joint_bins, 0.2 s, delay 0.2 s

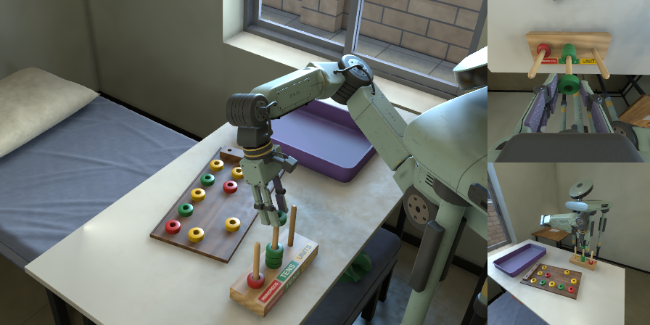R joints 4 113 -72 108 -43 99 -91, 389 322 203, -31 -14 -94, 40 -92 0, 39. Torso joints 578. Base. Camera -376 884 1065, 67 -42 -61, -51 -86 2

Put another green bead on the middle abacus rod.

129 123 123 134 122 123 128 63 128 128 128 128
